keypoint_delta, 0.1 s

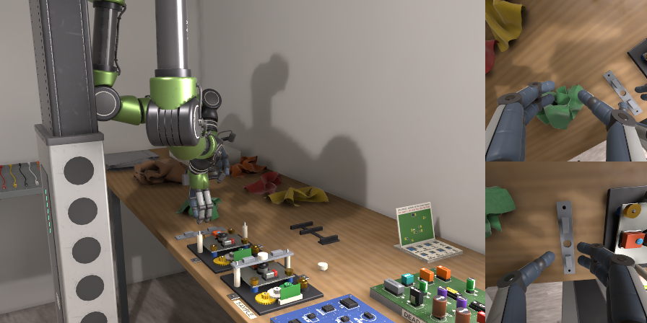R -137 473 1360, 1 100 -1, 47 -2 -88, 33, tips 0 -26 145, 12 25 146, -12 25 147. L -77 383 1498, 26 96 8, -28 16 -95, 34, tips 0 26 145, 12 -25 146, -12 -25 147. Base. Camera 1330, 0 22 98, 100 2 0

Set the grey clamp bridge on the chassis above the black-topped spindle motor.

R500504499499501504503501496t500500500i500500500m500501500 L500500500501499505499501496t500500500i500500500m500500500
